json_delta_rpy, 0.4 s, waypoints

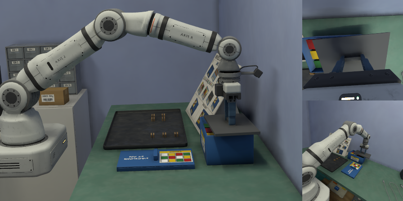R 755 -82 136, 0 -1 -100, 7 -100 1, 49. Base. Camera 572 -1500 520, -4 98 -22, 100 4 -4

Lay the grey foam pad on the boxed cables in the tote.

{"arm": {"position": {"x": 11.6, "y": 8.4, "z": 0.2}, "rotation": {"roll": 0.0, "pitch": 0.0, "yaw": -3.0}, "grip": 0.35}, "base": {"forward": -0.8, "left": 0.1, "turn_left": 0.0}}
